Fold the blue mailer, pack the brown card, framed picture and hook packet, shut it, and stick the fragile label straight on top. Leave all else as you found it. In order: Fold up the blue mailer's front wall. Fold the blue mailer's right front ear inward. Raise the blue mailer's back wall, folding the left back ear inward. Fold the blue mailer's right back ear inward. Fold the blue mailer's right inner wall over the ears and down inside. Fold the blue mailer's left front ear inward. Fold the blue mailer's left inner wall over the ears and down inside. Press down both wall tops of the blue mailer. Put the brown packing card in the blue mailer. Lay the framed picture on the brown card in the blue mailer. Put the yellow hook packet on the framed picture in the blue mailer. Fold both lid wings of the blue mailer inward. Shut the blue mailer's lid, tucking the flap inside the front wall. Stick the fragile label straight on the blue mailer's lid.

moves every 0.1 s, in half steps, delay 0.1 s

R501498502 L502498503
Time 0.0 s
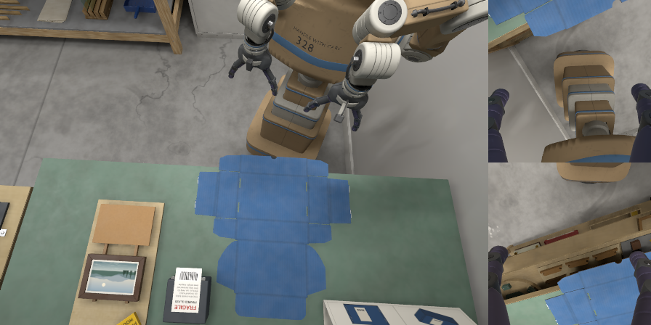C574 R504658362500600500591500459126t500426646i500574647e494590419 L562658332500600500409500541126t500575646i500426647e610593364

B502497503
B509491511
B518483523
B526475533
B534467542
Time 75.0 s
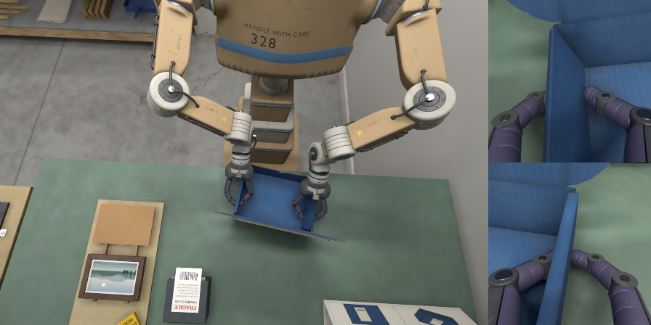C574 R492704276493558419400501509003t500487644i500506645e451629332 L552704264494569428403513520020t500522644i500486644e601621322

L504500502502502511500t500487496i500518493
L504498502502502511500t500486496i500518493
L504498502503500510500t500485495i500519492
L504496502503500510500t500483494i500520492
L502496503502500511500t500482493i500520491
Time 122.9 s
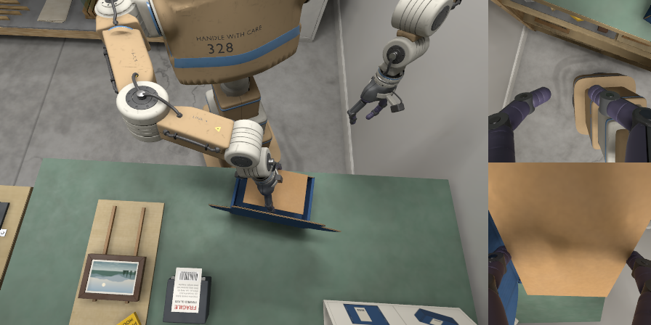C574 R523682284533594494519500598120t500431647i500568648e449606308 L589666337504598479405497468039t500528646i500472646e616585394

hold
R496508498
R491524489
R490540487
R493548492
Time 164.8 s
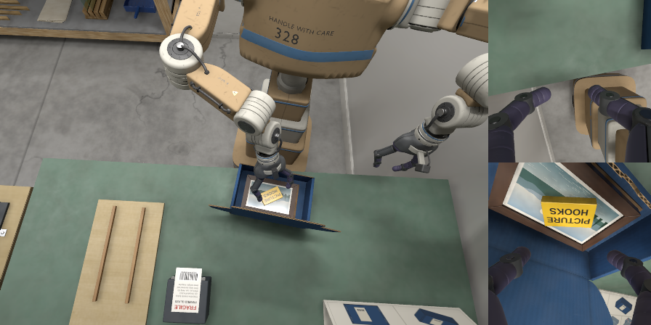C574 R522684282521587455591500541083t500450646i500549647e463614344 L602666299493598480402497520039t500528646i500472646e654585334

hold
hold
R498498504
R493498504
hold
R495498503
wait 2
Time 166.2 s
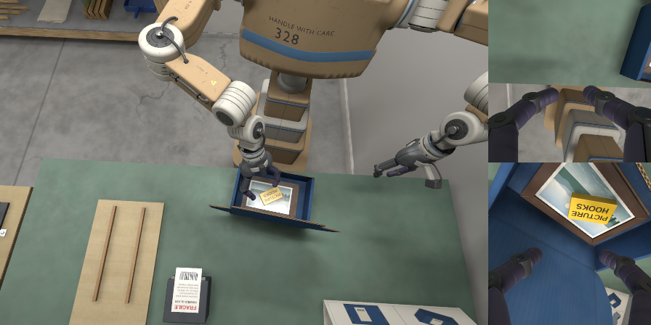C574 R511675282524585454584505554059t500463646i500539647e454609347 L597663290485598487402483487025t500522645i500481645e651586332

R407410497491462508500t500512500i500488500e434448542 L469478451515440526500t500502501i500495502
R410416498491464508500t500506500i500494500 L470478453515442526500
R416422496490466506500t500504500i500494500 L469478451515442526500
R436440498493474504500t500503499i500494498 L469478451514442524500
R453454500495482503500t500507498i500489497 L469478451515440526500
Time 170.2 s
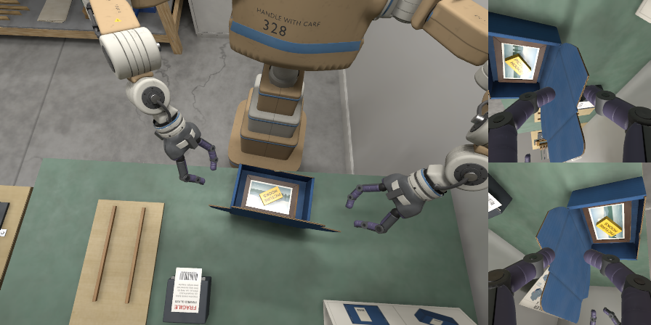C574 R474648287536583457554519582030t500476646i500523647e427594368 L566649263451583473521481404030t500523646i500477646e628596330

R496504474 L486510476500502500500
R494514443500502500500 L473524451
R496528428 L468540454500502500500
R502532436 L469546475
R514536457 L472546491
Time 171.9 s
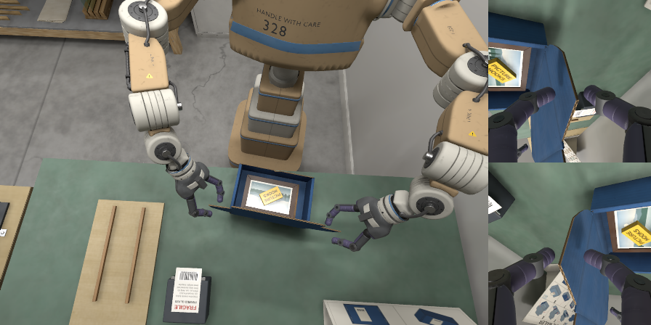C574 R478663268536583457554519582030t500476646i500523647e446602355 L557663253450583474519481404030t500523646i500477646e610603325

hold
hold
Rt500504500i500495500 Lt500496500i500504500
hold
Rt500504500i500495500 Lt500496500i500504500
Rt500504500i500495500 Lt500496500i500504500
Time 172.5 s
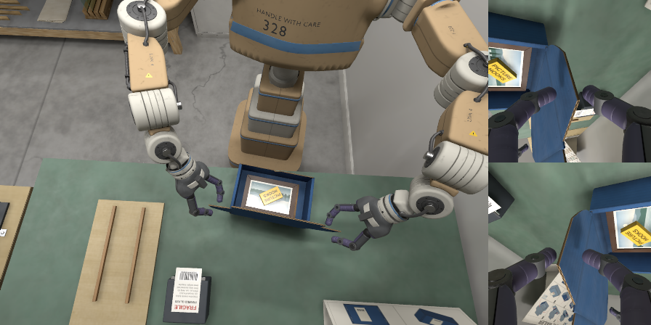C574 R478663269536583457554519582025t500479646i500520647e445602355 L557663253450583474519481404025t500521646i500479646e611603325

Rt500504500i500495500 Lt500496500i500504500
Rt500504500i500495500 Lt500496500i500504500
Rt500504500i500494500 Lt500496500i500504500
Rt500504500i500494500 Lt500496500i500504500
Rt500504500i500494500 Lt500496500i500504500
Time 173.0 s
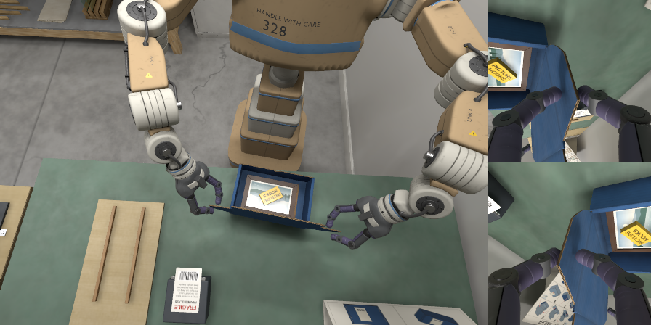C574 R478663269536583457554519582012t500484646i500513647e445602355 L557663253450583474519481404014t500515646i500484646e611603325

Rt500505500i500494500 Lt500496500i500504500
Rt500505500i500494500 Lt500496500i500505500
Rt500501500i500498499 Lt500496500i500505500
Rt500505498i500491496 Lt500496500i500505500
Rt500510495i500484491 Lt500499500i500502499
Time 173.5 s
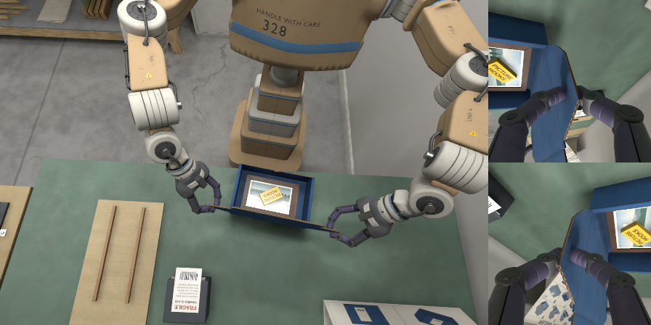C574 R478663269536583457554519582002t500489647i500508648e445602355 L557663253450583474519481404003t500509646i500489647e611603325

Rt500514493i500479489 Lt500495498i500509496
Lt500490495i500516492
Rt500513494 Lt500486493i500521489
Lt500487493
Rt500513494
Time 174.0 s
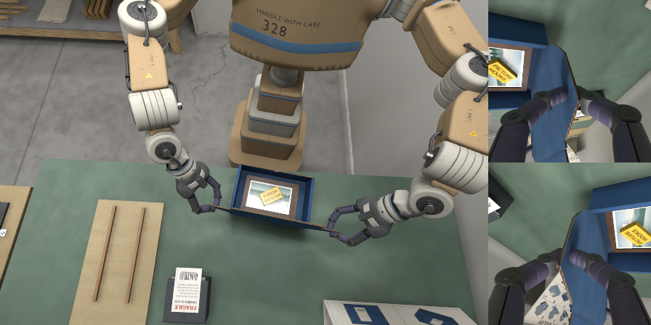C574 R478663269536583457554519582000t500490645i500506646e445602355 L557663253450583474519481404000t500508646i500491646e611603325

hold
hold
hold
hold
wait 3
R502500511499512498500 L501500513501490502500
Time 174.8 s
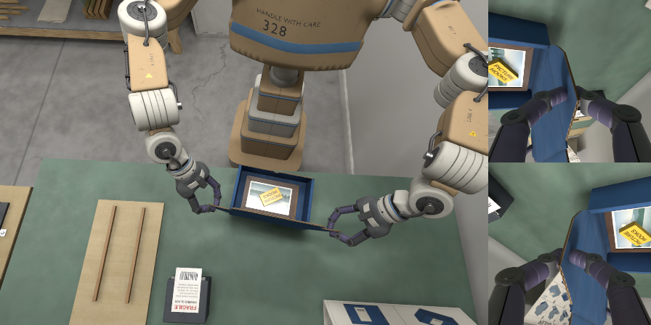C574 R478663269536583457554519582000t500490645i500506646e445602355 L557663253450583474519481404000t500507645i500491646e611603325

R506500518499530494500 L502500522501470506500
R509498527498544492500 L501500530502456508500
R515498529497548490500 L498498532501452509500
R519498528498548489500 L492496533502452511500
R524496528497548488500 L485496534501452513500
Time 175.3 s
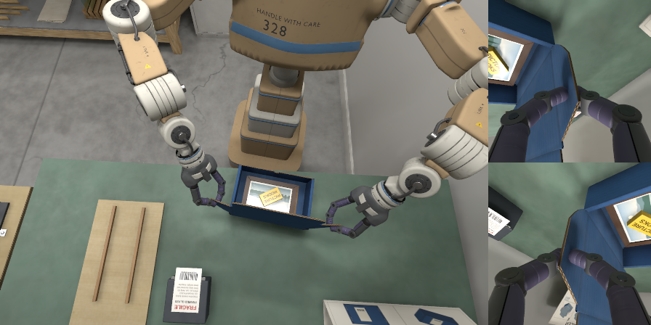C574 R479663273527581447575517564000t500490646i500506646e436604359 L557663257455581462545483412000t500508645i500492646e623607326

R531496525498546489500 L478496534501454513500
R536496521498546489500 L474496534502454511500t500486493i500518491
R540496516497546490500 L467496531502454511500
R539498514497546490500e557496475 L465498528502456511500
R540500513497544490500e565494476 L464500526502458511500
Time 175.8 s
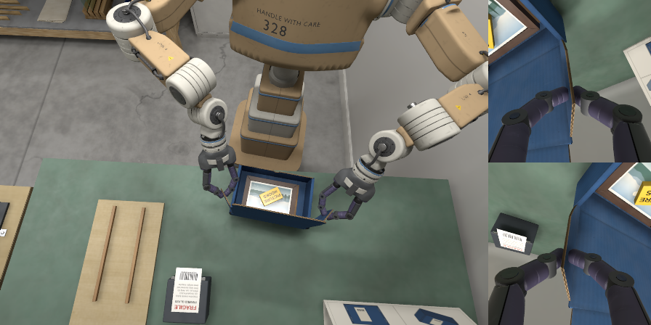C574 R486663278509578438596510527000t500490645i500505646e439606357 L553663264468578446579490439000t500507645i500493646e624610326

R541500510497540490500e568492478 L464500526501460509500e433486489
R536506518494528494500e552492485 L470506532499472505500e449484496
R525514534493508500500e520492495 L484514540492492502500e486490499
R518522545490496503500e500494500 L498522548491504501500e510496501
R513528546490496503500e498502501 L503530547491504501500e512502500
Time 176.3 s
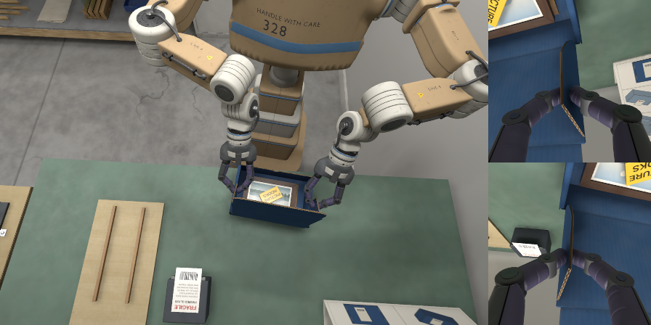C574 R494665281496574433600504499000t500491645i500505646e450604353 L547665271478574437593495463000t500507645i500492646e614608325

R511534542492498502500e502510499 L502534543491502501500
R510540541492498502500e507516496 L504542542491502501500
R508542537490498503500e515512494 L503544536491502501500
R508544533490500503500e521518492 L503548533491502501500
R507546528492500502500e519526493 L503550528491502501500t500488495i500519490
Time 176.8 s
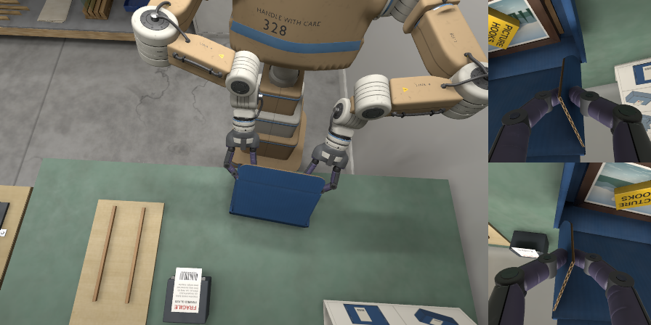C574 R496673292495567426600507500000t500491645i500505646e451605353 L549673281476567430592494462000t500506644i500492646e617611325

R505550525492500502500e518536491 L502552527491500501500
R505548520489500502500e519540496 L501550521491500501500
R505548520490498503500 L500552519492502498500e505554504
R504534514492498502500 L499538514495502499500
R503518510 L499522510497500499500
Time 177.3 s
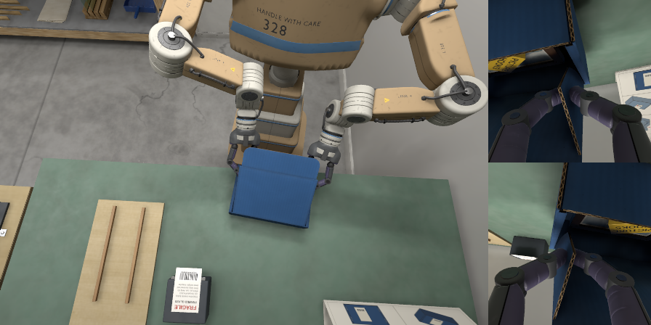C574 R497685297494560420600508499000t500491645i500505646e456614351 L550685286475560424592492463000t500507645i500492646e617622325

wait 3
Rt500507497i500490495 Lt500494497i500510495
Rt500501500i500499500 Lt500499500i500501500
Rt500498500i500502500 Lt500502500i500498500
Rt500496500i500504500 Lt500504500i500496500
Rt500490499i500513499 Lt500509500i500490500
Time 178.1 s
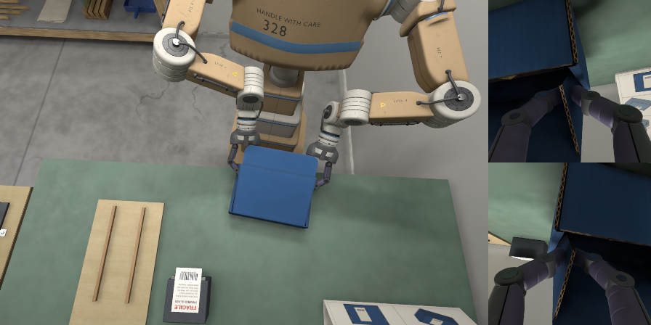C574 R497688298494559419600508499001t500489646i500506647e456616351 L550688287475559423593492463001t500509646i500491647e618625325

Rt500483500i500518500 Lt500510500
Rt500483499 Lt500509500
Rt500494500 Lt500503500
Rt500502500
Ri500501500
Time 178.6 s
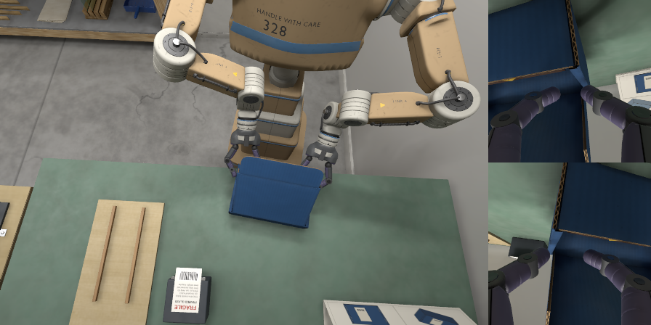C574 R497688297494559419600509499037t500470645i500523647e457616351 L550688287475559423592491463022t500521646i500482647e617625325

hold
hold
hold
hold
R498486515511498498500 L505486516511502498500
R496466540531496493500e466444509 L514464536530506496500e514454496
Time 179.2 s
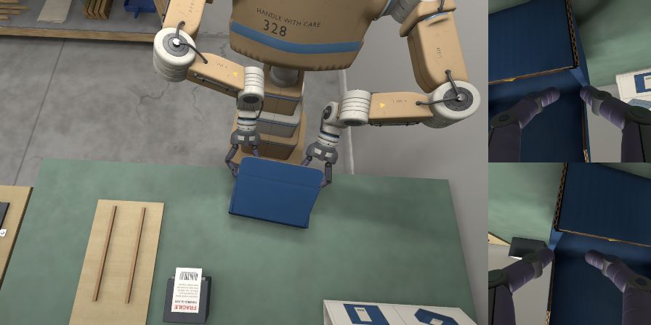C574 R497688298494559420600509500033t500475646i500525647e457616351 L550688287475560424592491463021t500519646i500482647e617625325

R476456549547484488500 L538454536548516495500e570440507
R448460538552466481500 L563458516556534499500
R433464521544448476500 L569468491550552503500
R428460512533436473500 L568466473541564503500
R431456513512432481500 L556470469522570498500
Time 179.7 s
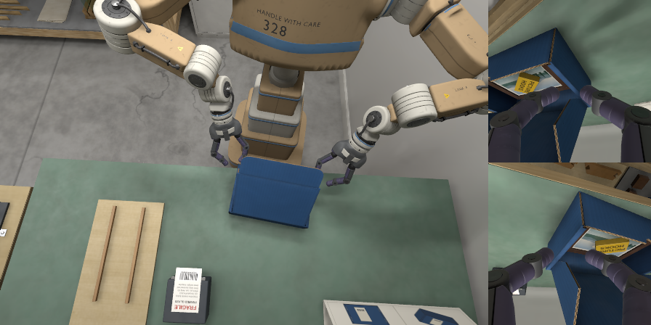C574 R487680307522583449596491527033t500475646i500524647e429606362 L563680291461584463578508438021t500519646i500481647e639616331

R447454517483436494500 L536476467496568489500
R462454523460440503500 L523484465473564481500
R472456524450444506500e445510575 L514488468462562479500
R478458522446446507500 L509490469456560477500
R482458520444446508500 L510492466453560477500
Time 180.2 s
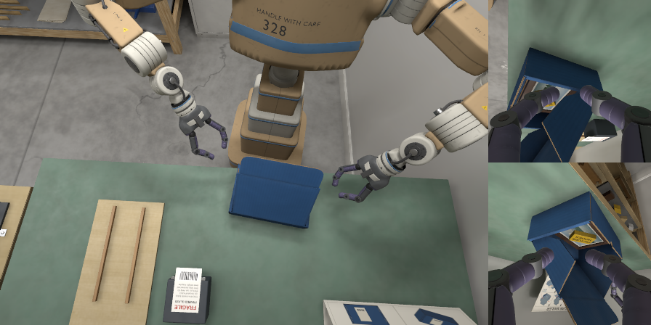C574 R477668311549572451567505574033t500475646i500524647e408608385 L570676282457587476530489405021t500519646i500481647e643611333

R500452516445450509500 L510494466454558478500
R528440509444452512500 L510492466454560478500
R560432504445456514500 L512492465454560478500
R585426498450462514500 L513494467454560478500e505490504
R593436489457470509500e526484450 L507494468457558479500
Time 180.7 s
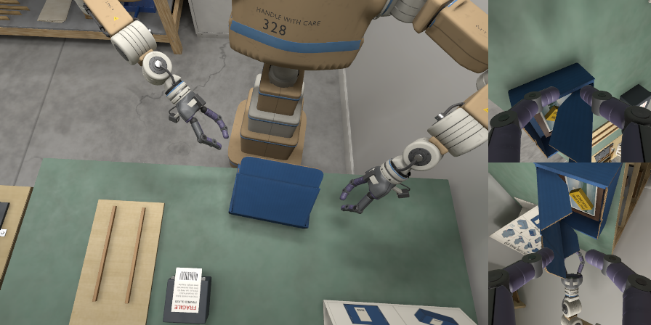C574 R484654313564553444529551581033t500475646i500524647e402610396 L572675272457583465473451417021t500519646i500481647e643609333

R592454475462476506500 L497496464458560476500
R580472466469484502500 L477500458461560474500
R561492466478490499500 L454508453466562471500
R538500475487496498500 L432510448469564467500
L422514447469564467500
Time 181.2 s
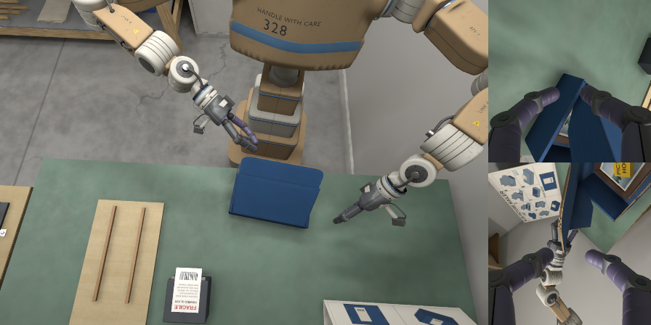C574 R504645305572540443513573568033t500475646i500524647e410609382 L566676261454581462426442465021t500519646i500481647e636607330

R501500502499500498500 L416520450471562466500
L411528455471560466500
L406538472474552471500
L411550495479538480500
L426548509484524489500
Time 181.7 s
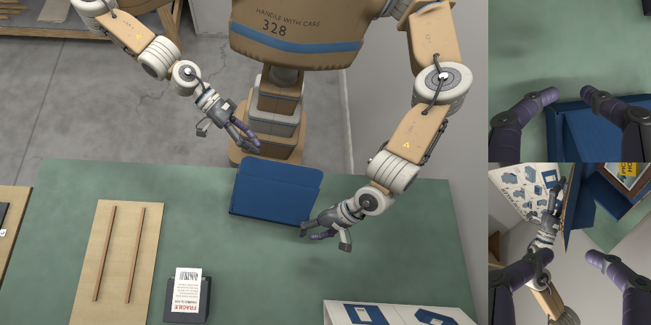C574 R505646305572539443513573567033t500475646i500524647e411611380 L544684250458584466409464522021t500519646i500481647e601610324

R504496502 L445542514489516493500
L469526511493508497500
L486512508497504499500
hold
hold
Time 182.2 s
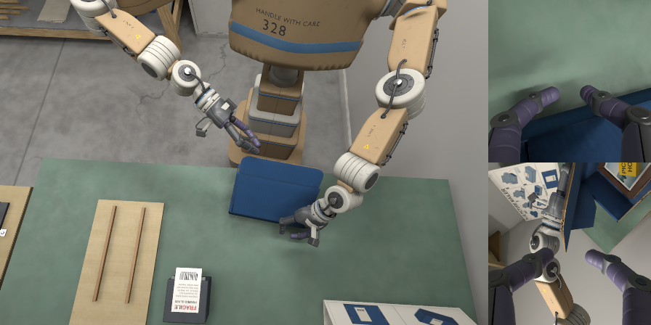C574 R505645305572539443513573567033t500475646i500524647e411611380 L533692251458584465411470534021t500519646i500481647e587619327

hold
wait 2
R504496500 L507496508
L509494507
hold
hold
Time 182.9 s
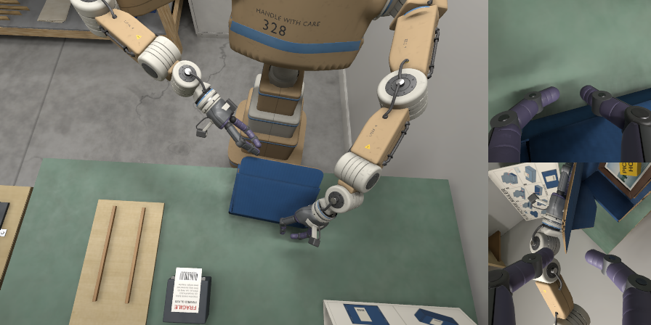C574 R505645304572539443513573567033t500475646i500524647e411610379 L533692251458584465411470534021t500519646i500481647e587618327

hold
R524506486 L507502512
R547514470498502501500 L511506519
R555520463496502500500 L514506520
R549520469492502502500 L513504518
R540518474492500502500 L506500515500502500500
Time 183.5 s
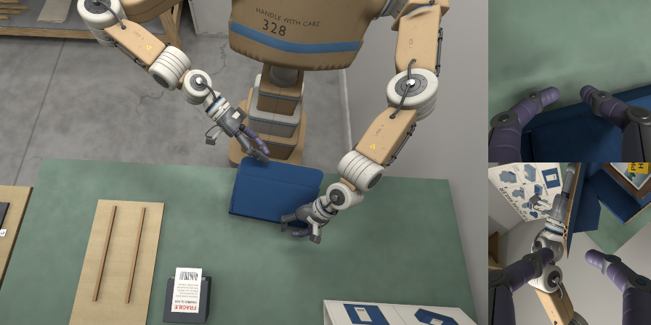C574 R513648299572538442514574566033t500475646i500524647e417613372 L535693253458584465411470534021t500519646i500481647e592617326

R534516480492500502500 L503498510
R521508488
R508502498
hold
hold
